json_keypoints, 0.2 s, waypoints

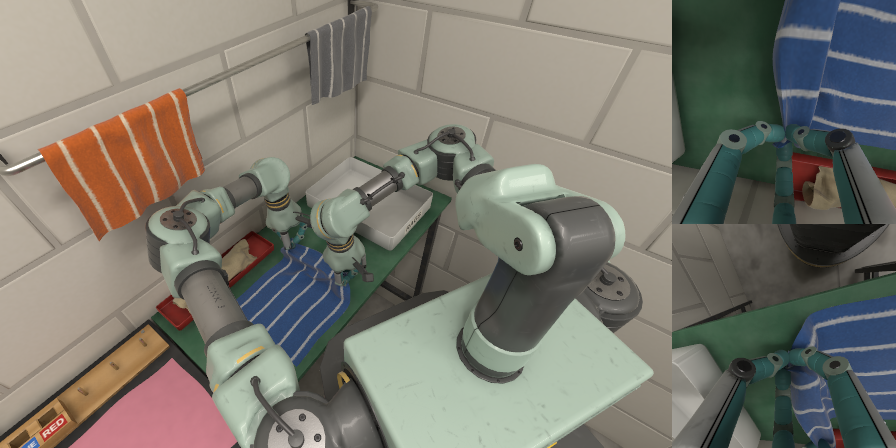R 417 -26 891, 7 -17 -98, 34 93 -14, 4, tips 0 -2 146, 8 10 146, -14 7 143. L 583 66 889, -2 -11 -99, -92 40 -3, 0, tips 0 9 143, 7 -3 142, -7 -4 142. Base. Camera -64 210 1625, 64 -27 -72, -42 -91 -3
{"right": {"points": [408.8, -4.6, 1008.5, 413.4, -36.7, 892.3, 421.4, -14.5, 889.0], "thumb": [0.0, -1.6, 145.7], "index": [7.9, 9.6, 146.0], "middle": [-14.2, 6.7, 142.7]}, "left": {"points": [585.5, 78.8, 1008.6, 573.9, 70.0, 889.0, 592.4, 61.9, 889.6], "thumb": [0.0, 9.2, 143.5], "index": [6.6, -3.1, 142.2], "middle": [-7.1, -3.7, 142.4]}, "base": [0.0, 0.0, 0.000]}

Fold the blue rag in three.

{"right": {"points": [386.1, 41.9, 1010.3, 391.1, -15.3, 901.5, 410.0, 34.6, 889.8], "thumb": [0.0, 27.9, 121.4], "index": [-27.5, -16.0, 110.8], "middle": [14.7, -9.0, 120.0]}, "left": {"points": [562.2, 126.1, 1011.6, 545.1, 110.4, 891.6, 587.6, 92.0, 897.0], "thumb": [0.0, -14.6, 127.0], "index": [-21.5, 12.1, 116.6], "middle": [21.6, 12.0, 116.6]}, "base": [0.1, -0.1, 0.000]}
